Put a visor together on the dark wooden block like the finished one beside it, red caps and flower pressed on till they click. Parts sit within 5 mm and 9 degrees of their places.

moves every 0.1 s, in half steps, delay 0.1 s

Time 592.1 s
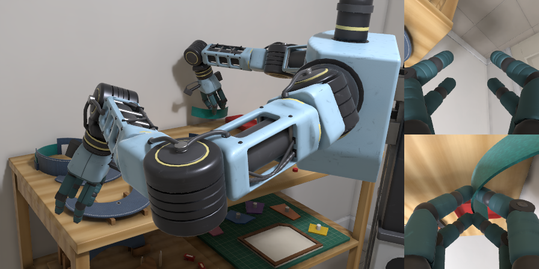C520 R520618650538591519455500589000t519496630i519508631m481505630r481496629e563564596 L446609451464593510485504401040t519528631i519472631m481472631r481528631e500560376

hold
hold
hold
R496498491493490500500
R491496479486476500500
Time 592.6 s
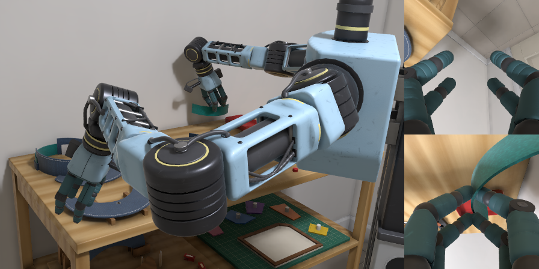C520 R520616650538590519455500589000t519496630i519508631m481505630r481496629e563563597 L446609451464593510485504401040t519528631i519472631m481472631r481528631e500560376

R483492466475456502500
R477490453466438503500
R473490444462424503500
R470490439460418505500
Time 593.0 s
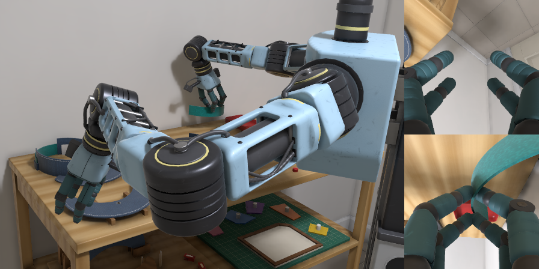C520 R517616646534593516439509579000t519496630i519508631m481505630r481496629e564563597 L446609451464593510485504401040t519528631i519472631m481472631r481528631e500560376

R468490437459414507500
R468488437461412509500e512494507
R468488437462410511500
R467488435464410511500t499526482i501460466
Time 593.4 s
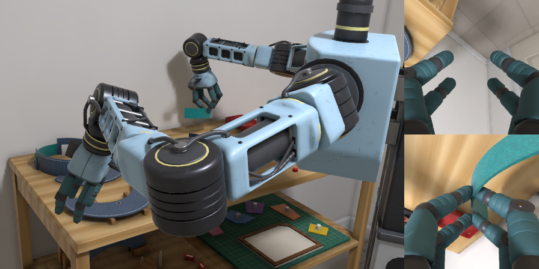C520 R512614637525596510411519541000t519496630i519508631m481505630r481496629e567563598 L446609451464593510485504401040t519528631i519472631m481472631r481528631e500560376

R467490435467410515500
R467490435469408515500
R468490437472408519500
R468488437474408519500
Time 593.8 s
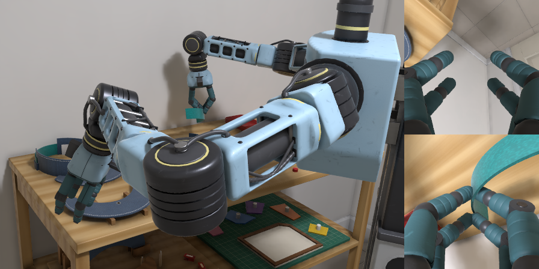C520 R506613627515599502402515490000t519496630i519508630m481505630r481496629e570563599 L446609451464593510485504401040t519528631i519472631m481472631r481528631e500560376

R467488438476408523500
R468490437479408523500
R468490437481408526500
R466488436483408528500
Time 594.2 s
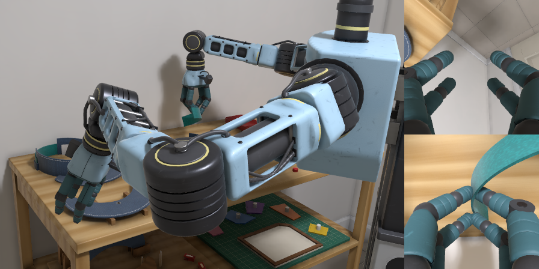C520 R500611617505600494418501443000t519496630i519508630m481505630r481496629e571564599 L446609451464593510485504401040t519528631i519472631m481472631r481528631e500560376

R467488435485408529500
R467490435487408532500e503502501
R468490437490410533500e503502501
R467490438492410536500e503502501
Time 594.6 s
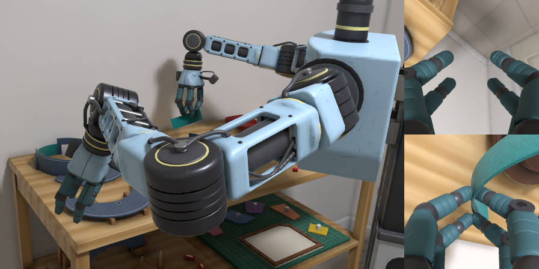C520 R494610607495599486457485411000t518496630i519508630m481505630r481496629e572565599 L446609451464593510485504401040t519528631i519472631m481472631r481528631e500560376

R467490438495410537500
R467490438499410539500
R468492437500412540500
R468492437501412542500
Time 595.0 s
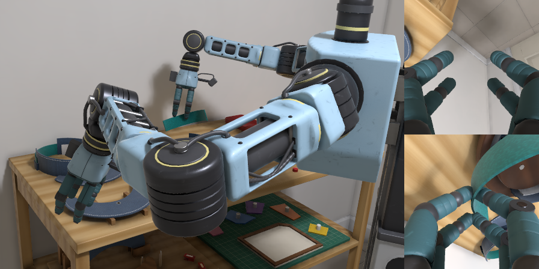C520 R489609598485596478507479402000t518496630i519508630m481505630r481496629e572565599 L446609451464593510485504401040t519528631i519472631m481472631r481528631e500560376

R468494437504414543500
R468496440505418544500
R474508445507428541500
R481522453506442534500
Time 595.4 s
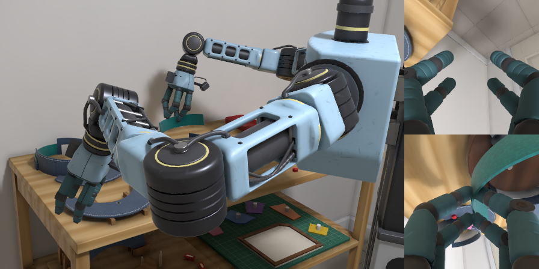C520 R483608588476593471554488417000t518496630i519508630m481505630r481496629e572567599 L446609451464593510485504401040t519528631i519472631m481472631r481528631e500560376

R491536465505462523500
R499540477
R504532488
hold
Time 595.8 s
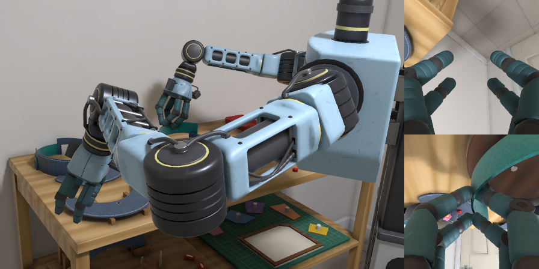C520 R480612582470589467575500434000t518496630i519508630m481505630r481496629e573570598 L446609451464593510485504401040t519528631i519472631m481472631r481528631e500560376

hold
hold
hold
R502498496500502500500t500525483i500460465
R503500493
